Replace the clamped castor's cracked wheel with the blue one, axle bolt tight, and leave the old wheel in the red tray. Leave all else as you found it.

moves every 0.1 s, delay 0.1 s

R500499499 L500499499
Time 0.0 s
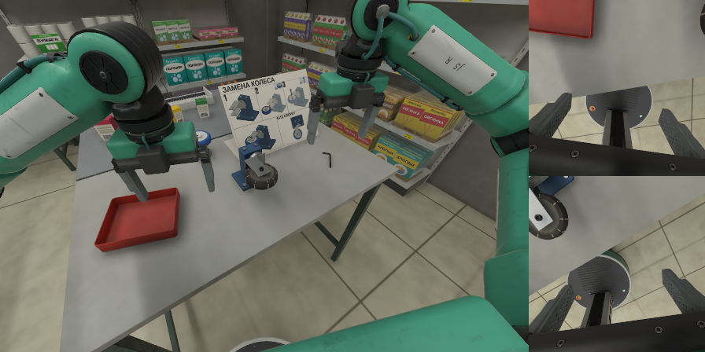C544 R539562343500600500598500520110e621548324 L460572311500600500598500520110e378557298

B500495497
B500484490
B500474484
B500474483
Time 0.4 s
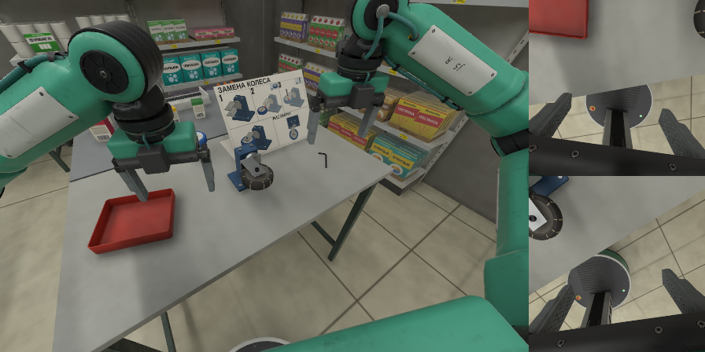C544 R540562343501600500598499520110e623548324 L461572311501600500598499520110e379557298

R504500499 L504499499 B501484489
hold
hold
hold
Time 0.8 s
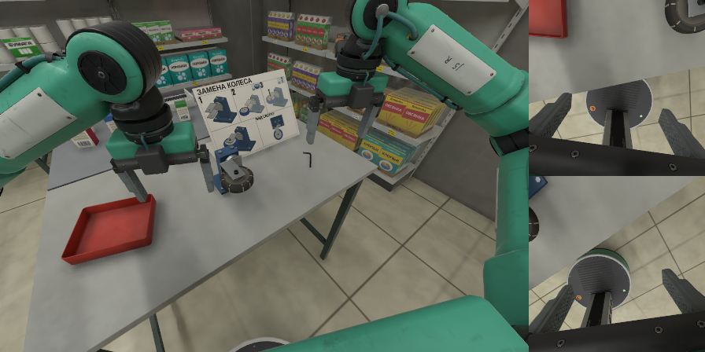C544 R538562343500600500598500520110e619548324 L459571311500600500598500520110e376557298

hold
hold
hold
hold
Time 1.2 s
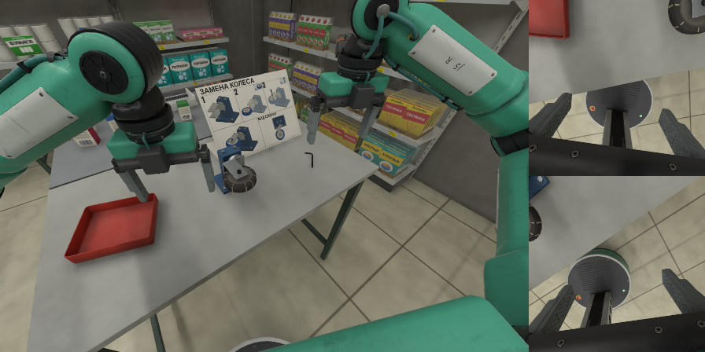C544 R539562343500600500598500520110e620548324 L460571311500600500598500520110e377557298

hold
R499503503500501500460e501497498 L500501504500505500480e499494500
R501509511500502500460e504493496 L503503512500511500500e498488497
R503517522500504500460e506490494 L505505524500520500500e500483498
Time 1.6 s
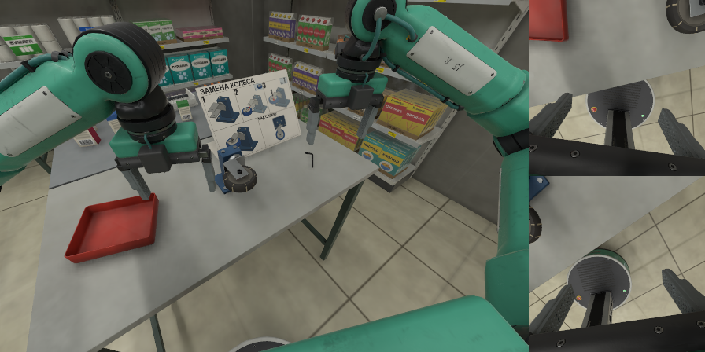C544 R540563345500600500598500519110e622547323 L461572313500600500599500515098e378556298

R504526532500505500500e505490494 L507508535500530500500e503479500
R505531539501506500500e501499499 L509510544500537500500e508473502
R506533543501507500500e497510505 L510511548500540500500e512469503
R506534544501507500460e493514508 L509510547501539499500e516479507
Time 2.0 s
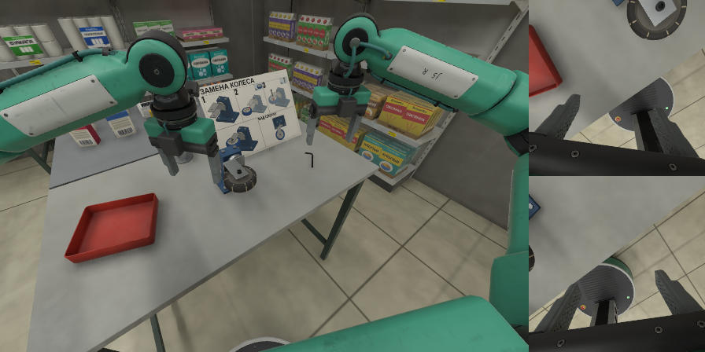C544 R542577362500600499600500510072e623546322 L464577332500600499593500462090e381543298

R505535544501507500468e491515510 L508509542501535499500e518496511
R504535544501507500500e488514511 L506507529501525500500
R504535544501507500500 L503504517501515500500
R505534543501508500500 L501501506501507500500
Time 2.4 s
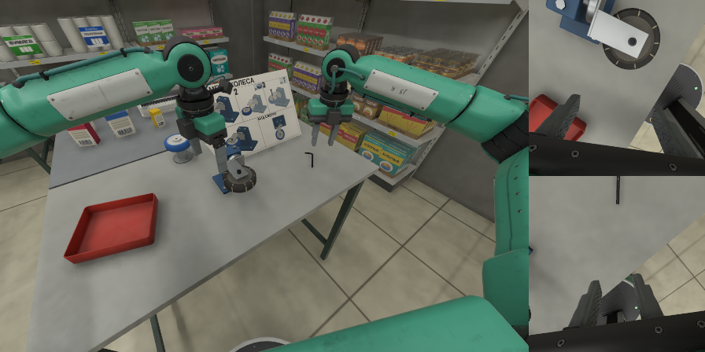C544 R544592381500600499600500499040e618551326 L467580345500600499571500430090e387542302

R505534543501508500500
R505535543501507500500
R504535543501507500500
R503534537501506500500
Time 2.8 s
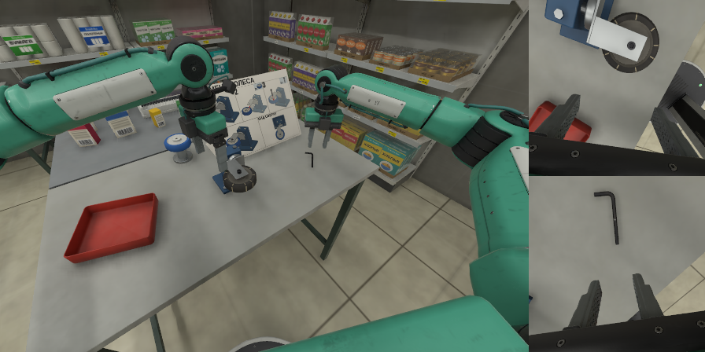C544 R547607400500600499599500488040e610557331 L467580346500600500570500429090e387542302

R503534530501505500500
R502531518
R500527507501501500500
R499519501
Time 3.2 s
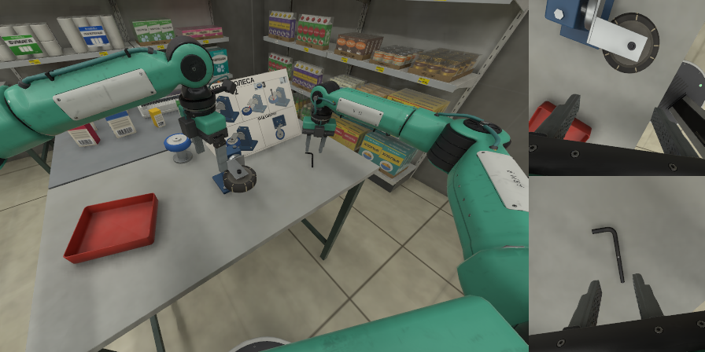C544 R548620409500600499599500484040e605563334 L467580346500600500570500429090e387542302

R499512500501501500500
R499505499
hold
hold
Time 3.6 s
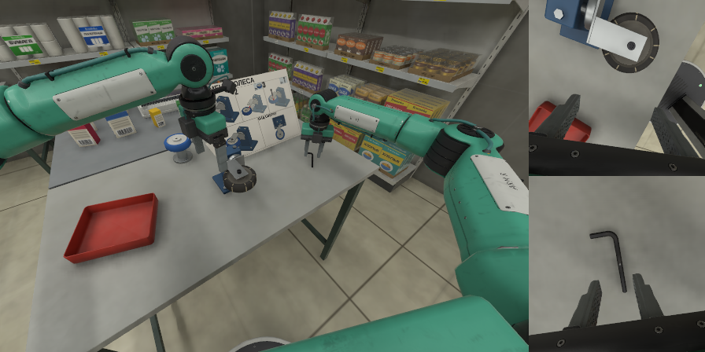C544 R548624409500600500599500483040e605565334 L467580346500600500570500429090e387542302

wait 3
R500498498
L499499498
hold
R499498499
hold
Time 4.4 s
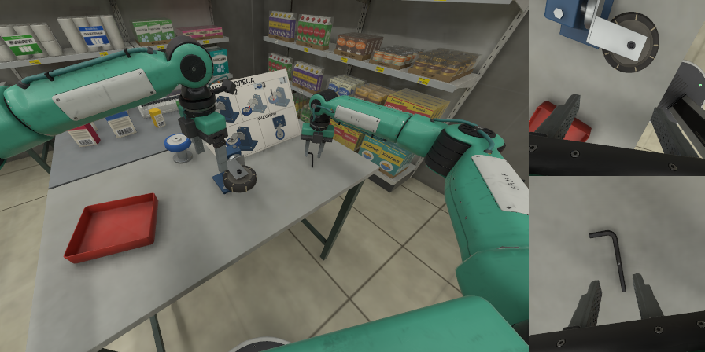C544 R548624409500600500599500483040e605565334 L467580346500600500570500429090e387542302

R499499498500500500482
R500503495
R501507491
R501512489500501500500
R501514489
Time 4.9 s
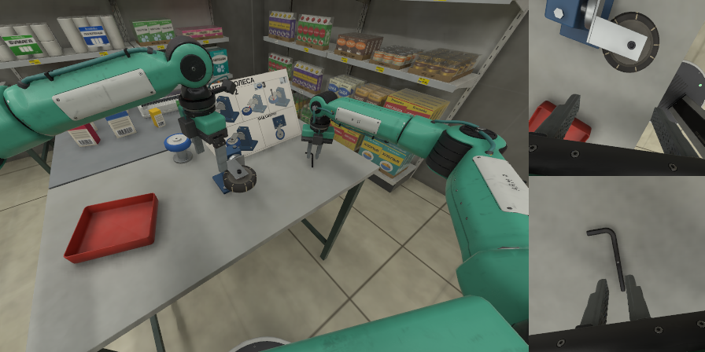C544 R548626408500600500599500483022e606566333 L467580346500600500570500429090e387542302

R501512493
R500507497
R499504499
R499503499
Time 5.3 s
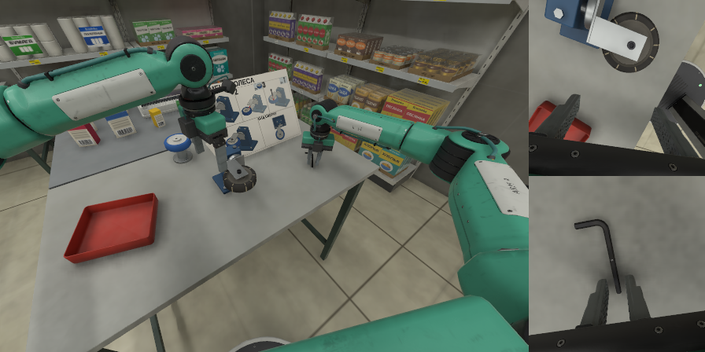C544 R549631405500600500598500482022e608568332 L467580346500600500570500429090e387542302

R499502499
R500501498
R500500498
hold
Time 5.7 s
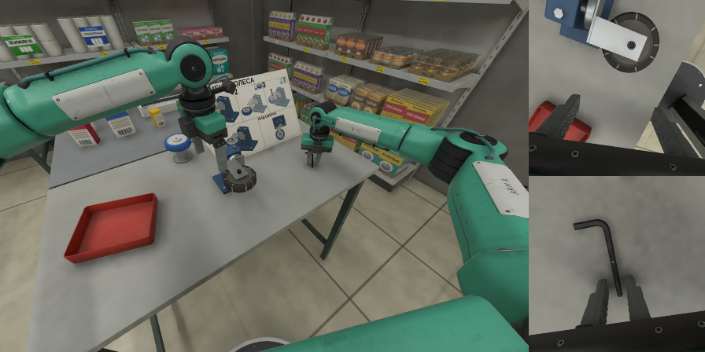C544 R549633405500600500598500482022e608569332 L467580346500600500570500429090e387542302

R499499499
hold
hold
R499500499
R499501499
R499502499
L500499499
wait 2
R499500499
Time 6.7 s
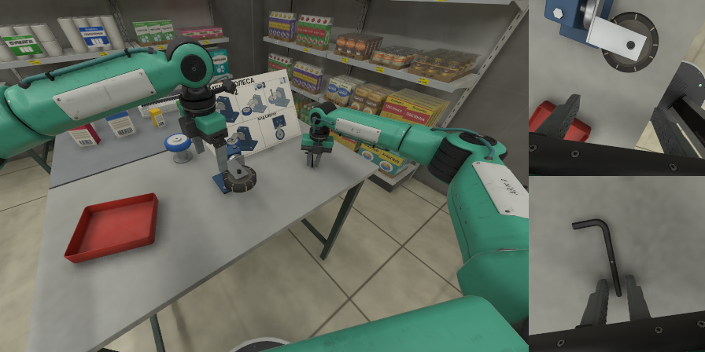C544 R549633405501600500598499482022e608569333 L467580346500600500570500429090e387542302

R499499499
R499498499
R499498499500500500478
hold
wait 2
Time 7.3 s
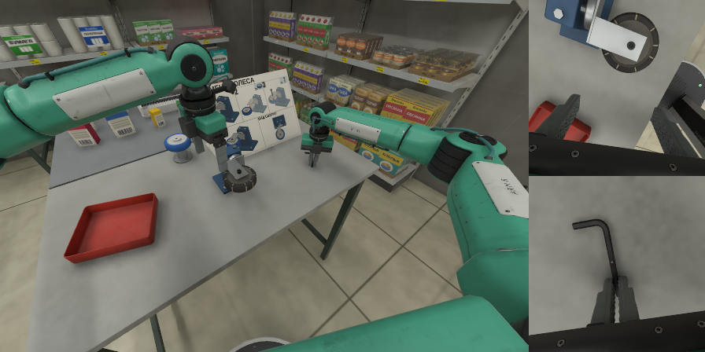C544 R549633405501600500598499482006e608569333 L467579346500600500570500429090e387542302

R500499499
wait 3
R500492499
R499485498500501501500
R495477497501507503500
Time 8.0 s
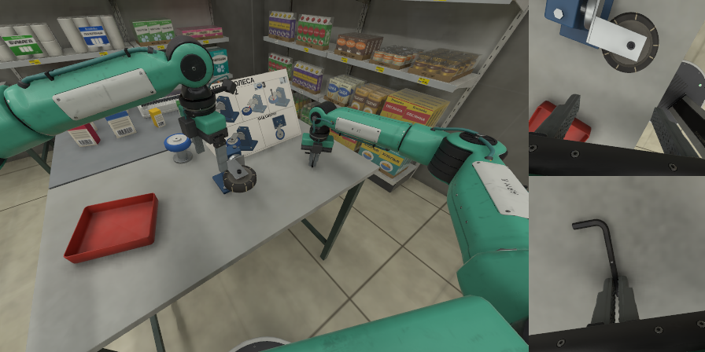C544 R549631405500600500598500482005e608567332 L467579346500600500570500429090e387542302

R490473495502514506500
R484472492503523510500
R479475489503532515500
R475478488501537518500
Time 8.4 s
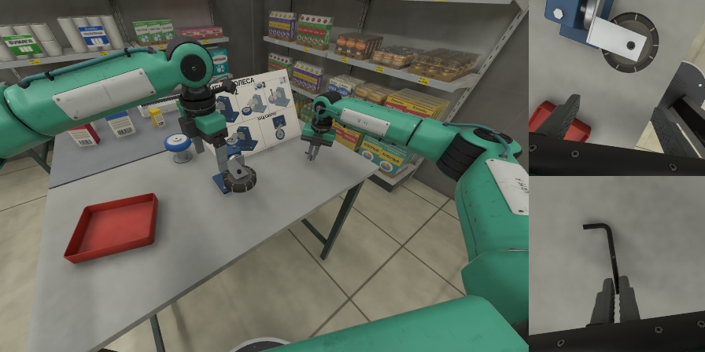C544 R545622403492600503592509462007e612566331 L467579346500600500570500429090e387542302

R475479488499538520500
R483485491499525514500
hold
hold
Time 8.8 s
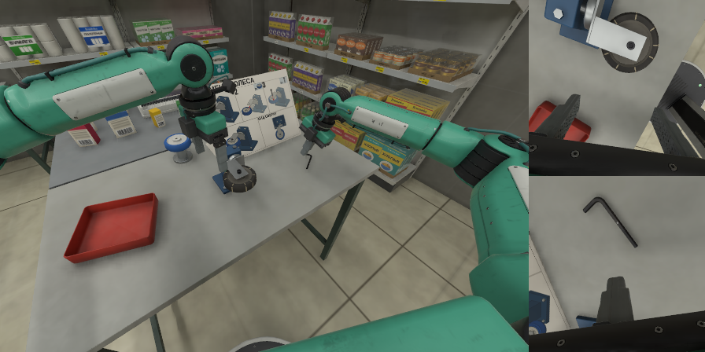C544 R535614399471595513559529424000e618567326 L467579346500600500570500429090e387542302

R499499499500499500540
R501501500500497498500
R504504501500492494500
R509509505500484489500
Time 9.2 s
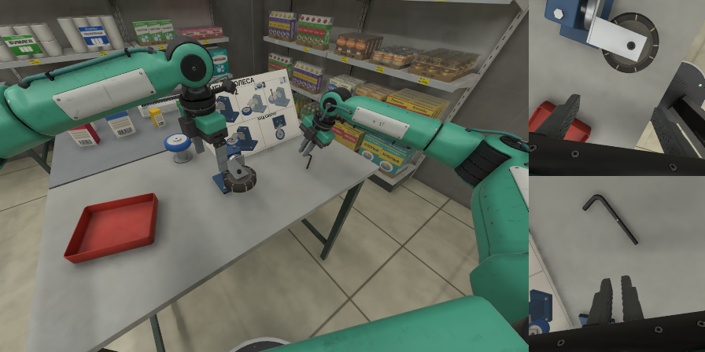C544 R536614399473595512562527426034e617567327 L467579346500600500570500429090e387542302

R512513508499477485500
R514515509497474484500
R514514508496475485500
R511510506497481488500
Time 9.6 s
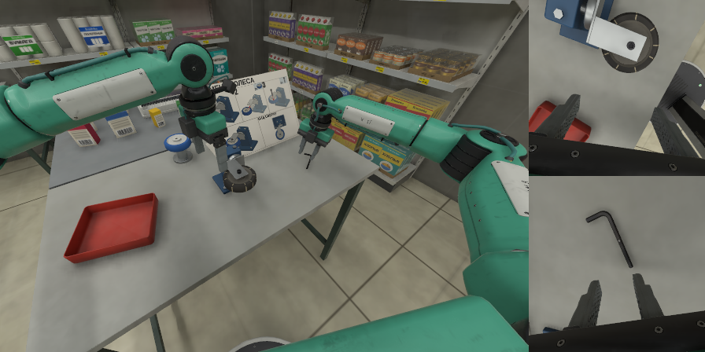C544 R542620403491600503587510451040e609566332 L467580346500600500570500429090e387542302

R507505503499488492500
R503502500
R500500499500499499500
hold
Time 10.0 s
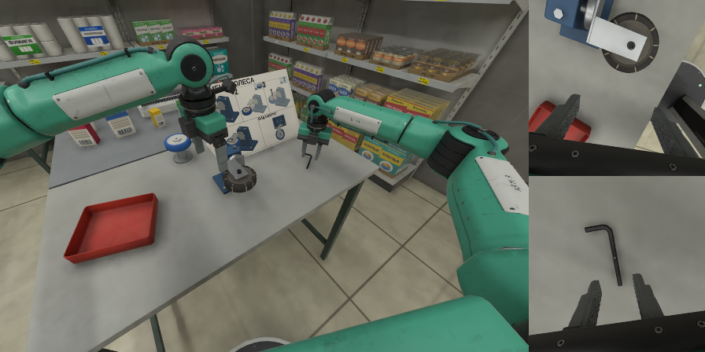C544 R545623405500600500593500464040e606566334 L467579346500600500570500429090e387542302

hold
hold
hold
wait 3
R498504497500500500482
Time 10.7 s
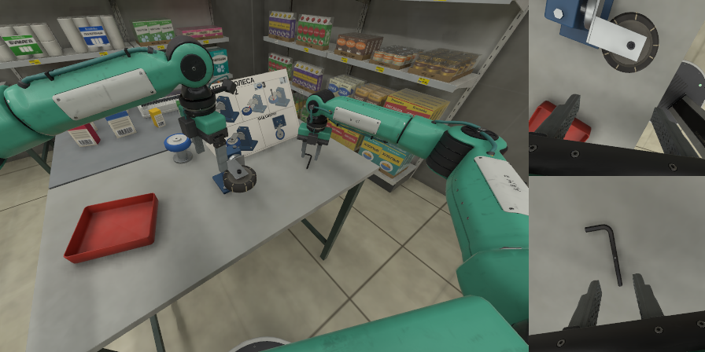C544 R544623405500600500593500464040e606566334 L467579346500600500570500429090e387542302

R498510495
R499516494500501500500
R499518495
R499514496500501500500
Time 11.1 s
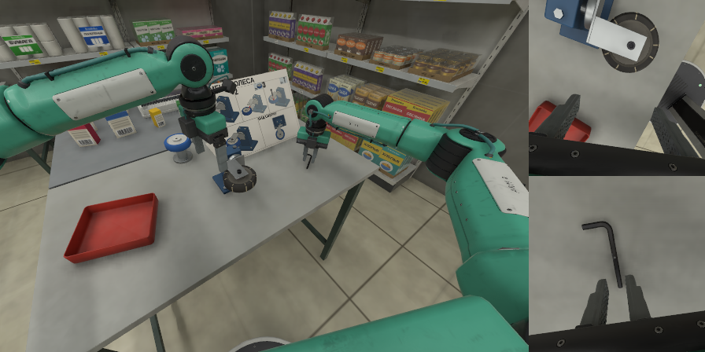C544 R544628403500600500593500464022e607568333 L467579346500600500570500429090e387542302

R499508498
R499503499
R499502499
R500502499
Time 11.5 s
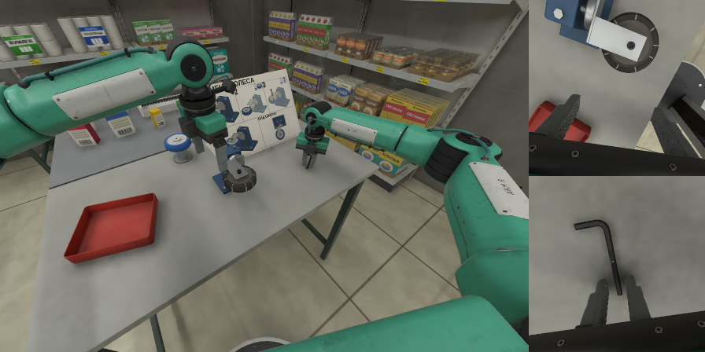C544 R544632403500600500593500463022e606570333 L467579346500600500570500429090e387542302

R500502499
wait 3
R500499498
hold
R499499499
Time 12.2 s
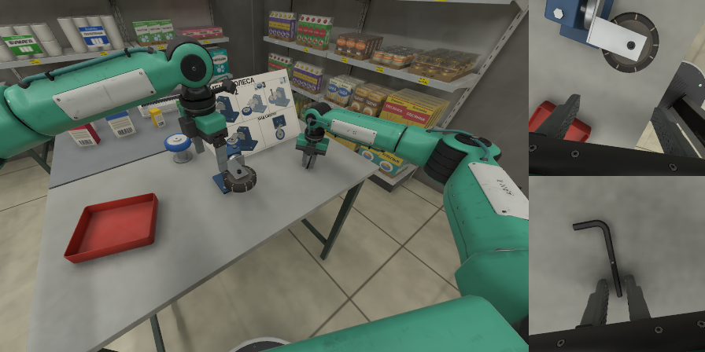C544 R544633403500600500593500463022e606570333 L467580346500600500570500429090e387542302

R499499499500500500478
hold
hold
hold
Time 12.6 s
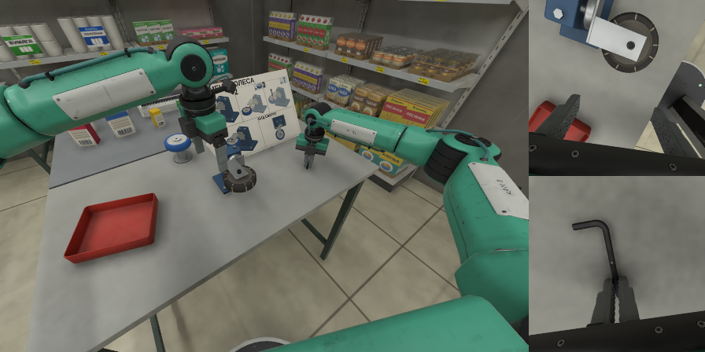C544 R544633403500600500593500463006e606570333 L467579346500600500570500429090e387542302

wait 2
R499492499
R498484498500501501500
R495476497501507503500
R491471495503515506500
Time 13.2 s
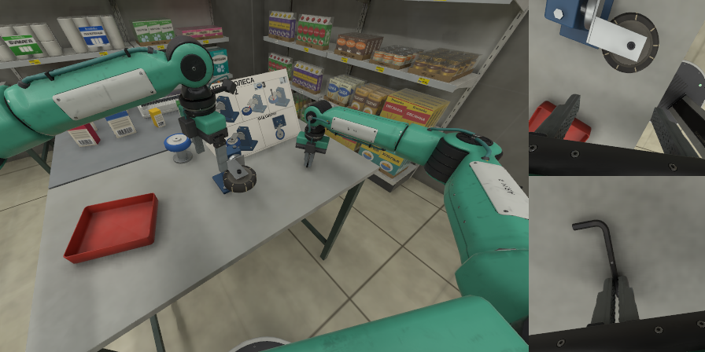C544 R543629403499600500592501462005e607568333 L467580346500600500570500429090e387542302

R484470492503525512500
R479474488503534517500
R476477487501538520500e518502489
R475477488499538522500e517501489
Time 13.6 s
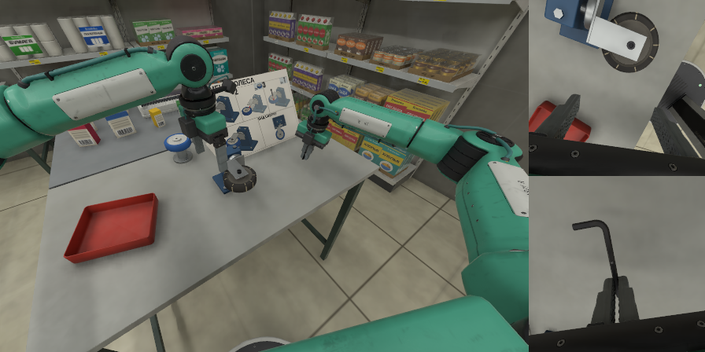C544 R536618399481598508567519429005e615567328 L467579346500600500570500429090e387542302

R474476488496538523500
R474476487494537524500
R474476487491536526500
R475476487489534527500
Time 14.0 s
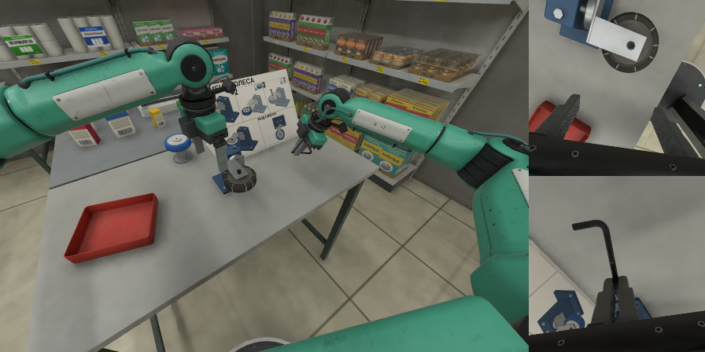C544 R526609395459589519518528406005e620568324 L467580346500600500570500429090e387542302

R475475487487533528500
R475476487485531529500
R475475487483529530500
R476475486481526530500e507506493
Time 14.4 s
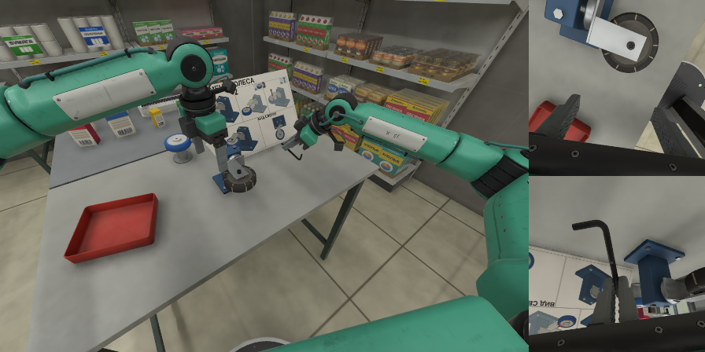C544 R515599390437572529462505407005e626572320 L467580346500600500570500429090e387542302

R476475486479524531500e506505494
R476475486478522532500
R476474486476519533500
R477474486475516534500
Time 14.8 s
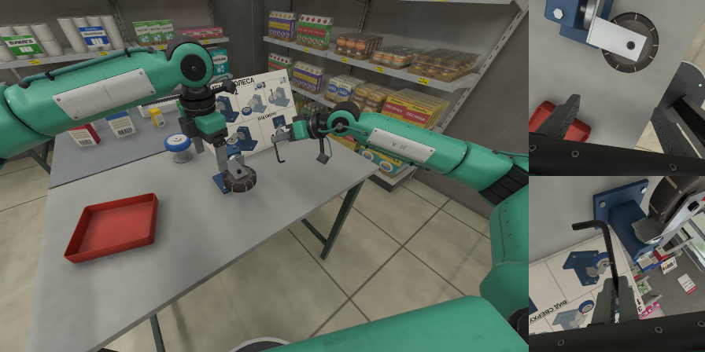C544 R504588384419546538442449437005e629575316 L467579346500600500570500429090e387542302

R477474486474514534500
R478474486474511534500
R479477486474508533500
R480482487476505531500
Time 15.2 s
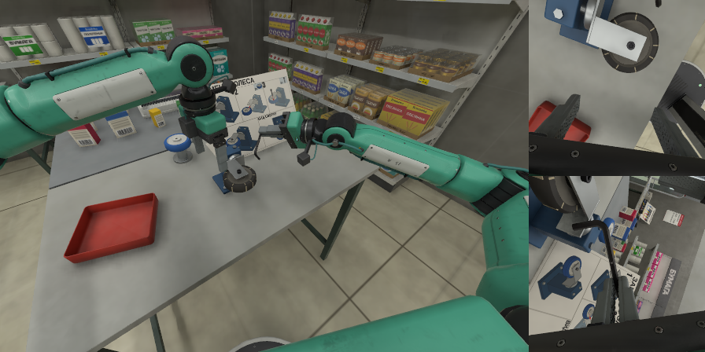C544 R495577378411518541470408475005e626586316 L467579346500600500570500429090e387542302

R486498491481503524500
R491514494488502516500e487541491
R495525496494501508500e493528490
R498528498e497517492
